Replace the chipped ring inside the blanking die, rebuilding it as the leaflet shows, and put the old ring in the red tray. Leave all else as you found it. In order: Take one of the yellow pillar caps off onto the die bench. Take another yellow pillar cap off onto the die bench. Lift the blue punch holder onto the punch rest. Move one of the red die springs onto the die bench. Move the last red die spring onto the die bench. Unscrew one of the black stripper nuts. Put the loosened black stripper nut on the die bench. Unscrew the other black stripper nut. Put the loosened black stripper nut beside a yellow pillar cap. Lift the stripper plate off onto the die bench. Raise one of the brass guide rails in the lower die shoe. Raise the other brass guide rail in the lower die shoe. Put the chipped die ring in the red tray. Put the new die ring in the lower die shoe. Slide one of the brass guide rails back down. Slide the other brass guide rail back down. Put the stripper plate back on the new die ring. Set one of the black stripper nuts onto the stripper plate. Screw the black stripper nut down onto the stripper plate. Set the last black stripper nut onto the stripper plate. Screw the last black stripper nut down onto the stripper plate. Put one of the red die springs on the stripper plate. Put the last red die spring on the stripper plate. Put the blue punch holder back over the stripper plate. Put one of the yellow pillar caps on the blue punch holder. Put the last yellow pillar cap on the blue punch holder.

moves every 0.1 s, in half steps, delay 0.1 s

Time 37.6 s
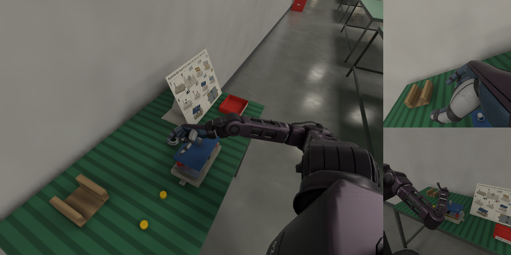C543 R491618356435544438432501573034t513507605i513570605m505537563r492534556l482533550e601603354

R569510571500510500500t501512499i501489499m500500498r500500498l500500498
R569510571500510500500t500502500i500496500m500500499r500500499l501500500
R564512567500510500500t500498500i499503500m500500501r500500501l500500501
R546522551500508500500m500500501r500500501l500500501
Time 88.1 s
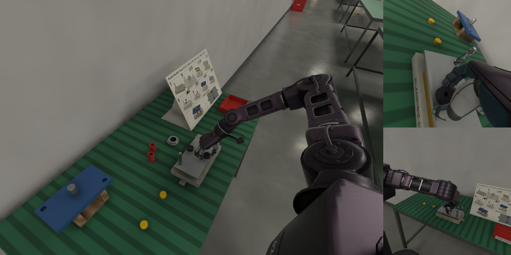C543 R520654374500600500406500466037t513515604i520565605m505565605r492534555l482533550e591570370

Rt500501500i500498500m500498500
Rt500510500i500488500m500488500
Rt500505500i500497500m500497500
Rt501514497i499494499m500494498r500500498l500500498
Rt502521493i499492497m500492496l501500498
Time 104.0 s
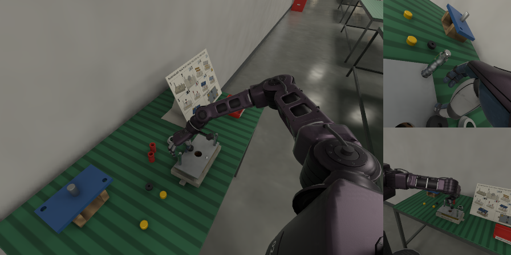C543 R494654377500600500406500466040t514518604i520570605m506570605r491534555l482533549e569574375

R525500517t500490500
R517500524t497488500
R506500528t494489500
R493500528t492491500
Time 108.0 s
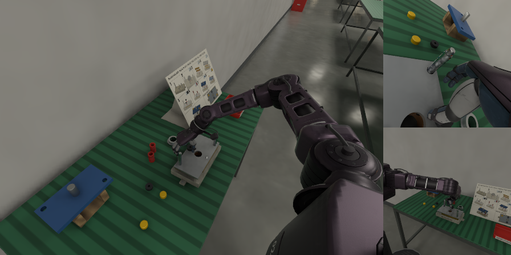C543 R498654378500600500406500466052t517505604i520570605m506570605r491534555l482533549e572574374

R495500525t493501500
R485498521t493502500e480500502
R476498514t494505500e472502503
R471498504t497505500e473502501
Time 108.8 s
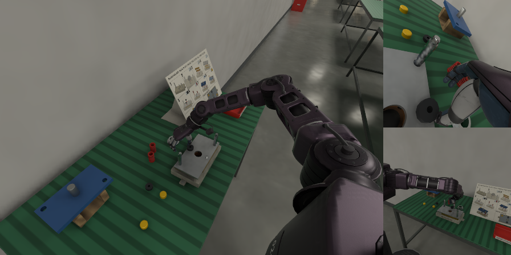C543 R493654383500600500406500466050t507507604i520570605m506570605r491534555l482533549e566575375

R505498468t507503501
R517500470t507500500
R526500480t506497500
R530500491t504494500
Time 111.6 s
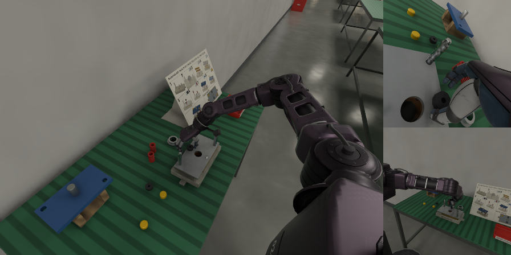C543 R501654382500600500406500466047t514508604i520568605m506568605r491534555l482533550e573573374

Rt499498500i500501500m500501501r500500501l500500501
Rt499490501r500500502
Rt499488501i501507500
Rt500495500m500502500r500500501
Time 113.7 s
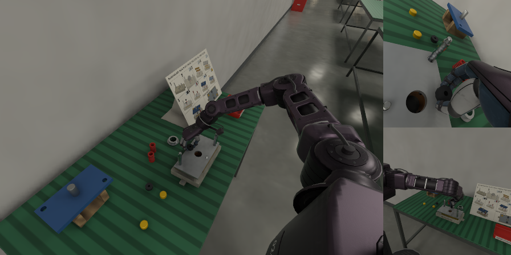C543 R503653383501600500406500466021t512523604i520557605m505556605r492533550l482533545e575573374

hold
hold
R500504497
R500506497t504522492r500501499l500501499
R500506497
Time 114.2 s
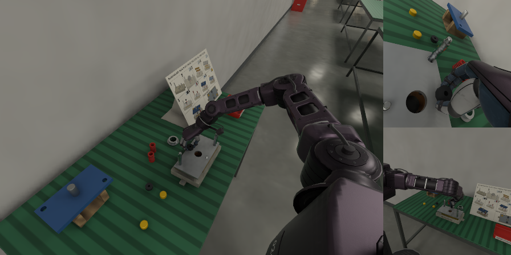C543 R503654383500600500406500466021t512523604i520557605m505556605r492534548l482534544e575573374

hold
R498500496
hold
Rt503519494i499491498m499493498r500501500
Rt501508498i500496499m500497499
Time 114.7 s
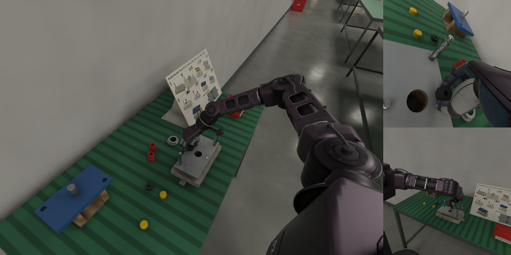C543 R503654383500600500406500466021t512523604i520557605m505556605r492535547l482535543e575573374

Rt500499500i500501500m500501500r500499500
Rt500497500i500503500m501503500r500499500
Rt500496500i500505500m500505500
Rt501494500i500506500m500507500r500500502l500499503
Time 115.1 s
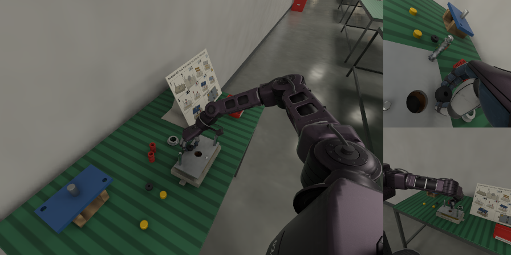C543 R503654383500600500406500466026t512519604i520559605m505558605r492535547l482535543e574573374

Ri500503500m500504500r500499503
Rt500497500l501499505
Rt500497500i500503500m500503500r500499505l500500503
R488498493t500493500i500507500m500507500l500500502
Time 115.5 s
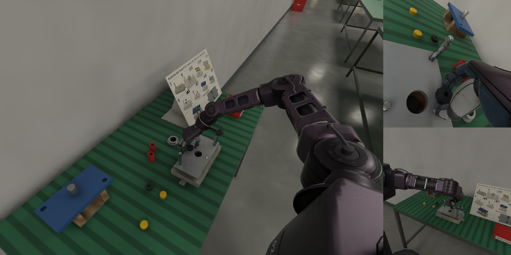C543 R502654383500600500406500466036t513514604i520563605m505563605r492534550l482534547e574573374

R473496489t500494500l500500501
R468496495r500500502l501499502
R472498509
R474498510l500500501
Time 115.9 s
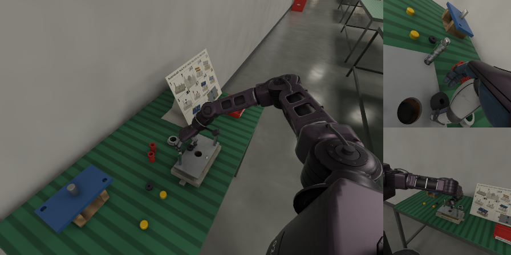C543 R498654383501600500406501466053t512504604i520570605m505570605r492533555l482533549e572574374

R471498504t500505500l500500501
R471498492t501506500
R475498483t503507501
R485498475t505505501e489494501
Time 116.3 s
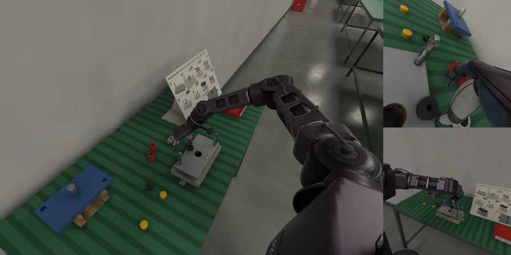C543 R493654384500600500406500466050t509507604i520570605m505570605r492533555l482533550e567575375

R494498469e500490500
R507500469t506501500e507490501
R517500473t506498500
R525500482t504495500
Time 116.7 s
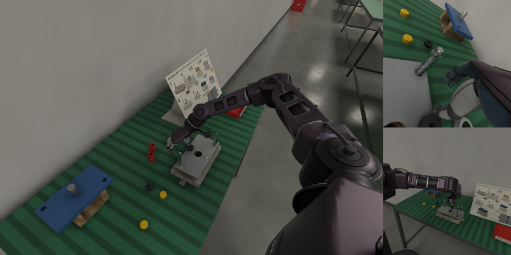C543 R492654379501600500406500466042t513515604i520570605m505570605r492533555l482533550e565573375

R530500491t502493500
R532500502t500492500
R528500513t497492500
R518500519t496493500
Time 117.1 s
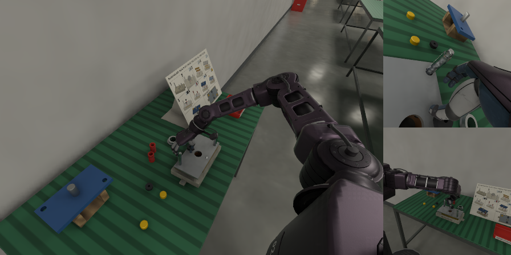C543 R497654377501600500406500466047t518510604i520570605m505570605r492533555l482533550e570572375

R505498525t494496500
R494498523t495499500
R486498520t496502500
R477498512t497504500
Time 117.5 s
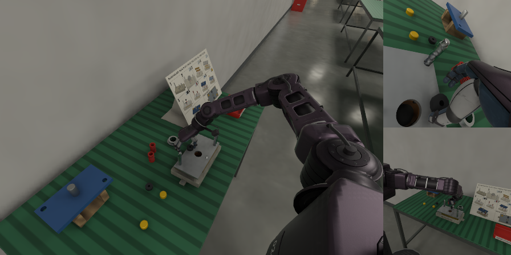C543 R498654383500600500406500466055t513502604i520570605m505570605r492533555l482533550e571573374

R473500504t498505500
R472500493t500506500
R477498484t503506500
R485498475t504505501
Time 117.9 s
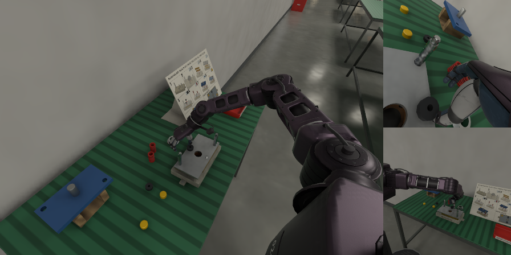C543 R493654383501600500406500466051t508506604i520570605m505570605r492533555l482533550e567574375

R494498469t505504501
R507500469t506502501
R517500473t507498500
R525500482t506495500
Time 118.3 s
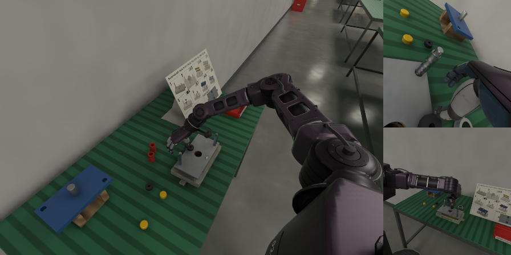C543 R492654379500600500406500466043t511514605i520570605m505570605r492533555l482533550e566574375

R530500491t504493500
R532500502t501492500
R528500513t498493500
R519500521t496494500
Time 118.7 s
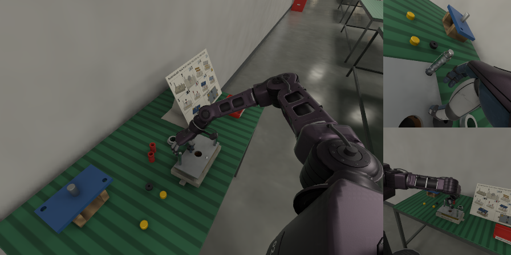C543 R497654377500600500406500466048t518509605i520570605m505570605r492533555l482533550e570573375

R508500525t495502500i500497500m500497500
R514500521t496507500m500498500l500500499
R525500517t498517499i499494500m500495500r500501498l500500498
R524500509t500524496i499491499m500492498r500500497
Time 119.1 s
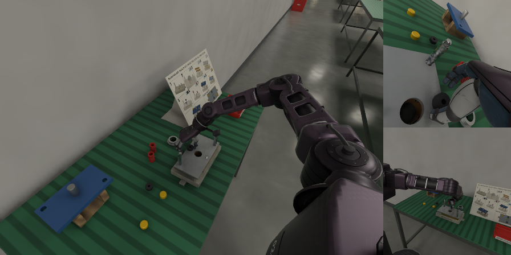C543 R500654382500600500406500466046t514508605i520567605m505568605r492533555l482533550e572573374

Rt501521496i499491499m500491498l501500498
Rt499493501i501503501m500502501r500500502l500500501
Rt498487502i501507501r500500502
R497498497t498486501
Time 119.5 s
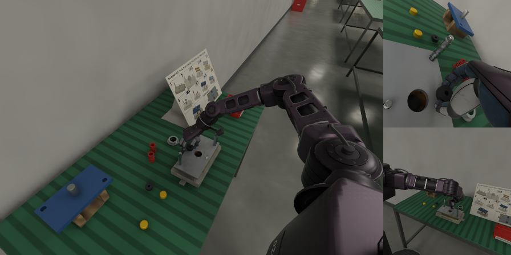C543 R503654383500600500406500466031t514519604i520563605m505563604r492534554l482533549e575573374

Rt499498500i500499500m500499500r500500501l500500501
Rt500503500
Rt500505500
hold
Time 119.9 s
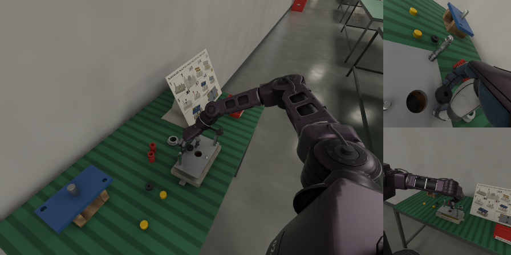C543 R503654383500600500406500466037t512514605i520564605m505564605r492534555l482533550e575573374

Rt500509500i500491500m500491500
Rt500512500i500488500m500488500
Rt501504499i500497499m500498499
Rt501511497i499496498m500497498r500500498l500500498
R500500497t502521493i499492497m499493497l501500498
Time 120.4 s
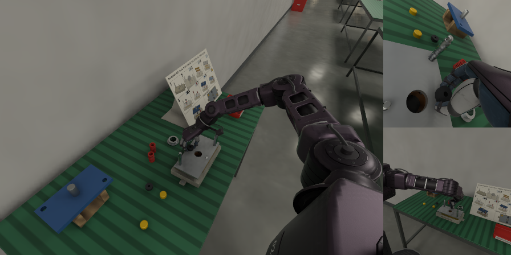C543 R503654383500600500406500466024t512520605i520557606m506557605r492534555l482533550e575573374

Rt502522493i499489497m499490497r500500497
R498496496t503522493i499488497l501500498
R498490496i498487497m500490497r500500498
R500488497i498488497m500491497r500500498l500500498
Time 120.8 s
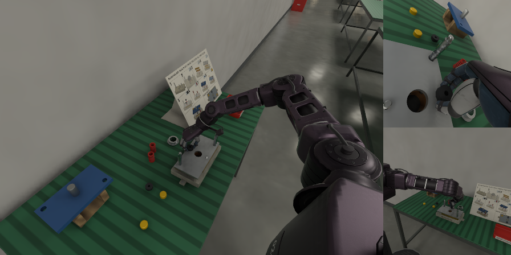C543 R503654383500600500406500466021t512522604i520557605m505556604r492534553l483533548e575573374

R500492497t503523492r500500498l500500498
hold
Rr499500498l500500498
hold
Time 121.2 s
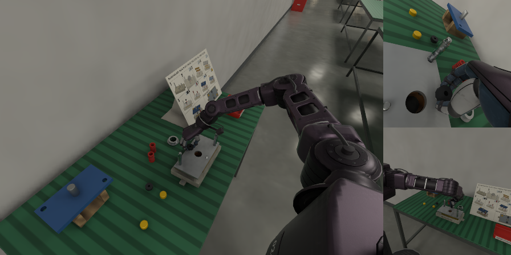C543 R503653383500600500406500466021t512522604i520556605m505555605r492533550l482533545e575573374

hold
Rr500501499l500501499
hold
R500496497
hold
Rr500501499l500501499
hold
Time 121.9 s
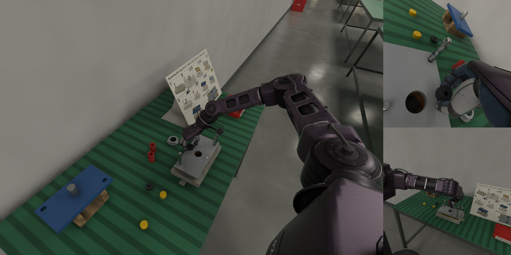C543 R503653383500600500406500466021t512522604i520556605m505555605r492534548l482534543e575573374

hold
R497478495
R493454489500502500500
R482428475500508500500t504522492r500501499
R472416459500514500500
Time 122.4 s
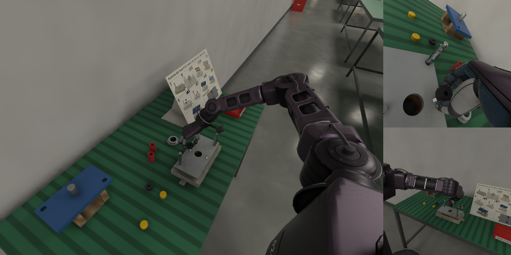C543 R502649383500600500406500467020t512523604i520557605m505555605r492535547l482535543e577572374

R462412449500518500500
R457418445500520500500e500478503
R449444436500524500500
R441472426500526500500
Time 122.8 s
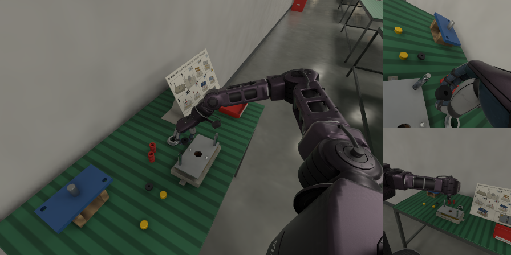C543 R496633374500600500403500477020t513523604i520557605m505555605r492536547l482535542e579567374

R434500416500530500500
R431514410499532502500
R433532412499532502500e404506504
R436546417499530502500e399514498
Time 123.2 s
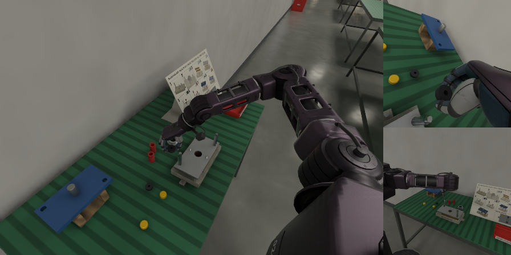C543 R484631359501600500400501496020t513523604i520557605m505555605r492536547l482535542e568566375

R438554421500530500500
R439556420500530500500t502522493i498487496
R438556421500528503500
R439556420500528503500
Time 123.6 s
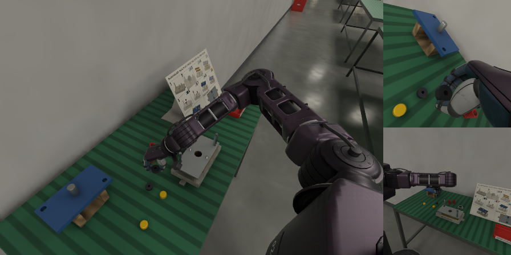C543 R471641343501600500401501516020t513523604i520557605m505555605r492536547l482535542e547572373

R439558420500530500500e397558450
R439558420500530500500e400558439
R439556422502528501500e406554432
R446554427502526501500
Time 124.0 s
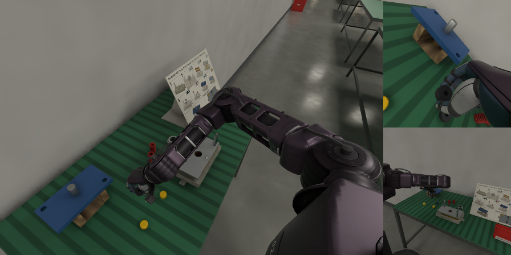C543 R459653328501600500406501534020t512523604i520557605m505555605r492536547l482535542e527583364

R462556449500520500500
R480558471
R493548489
R500532497
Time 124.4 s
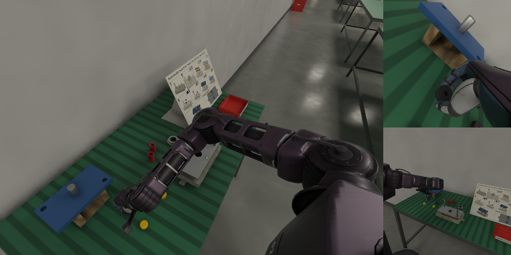C543 R451664317501600499412501547021t512523604i520557605m505555605r492536547l482535542e515593352

R501516498502500501500
hold
hold
hold
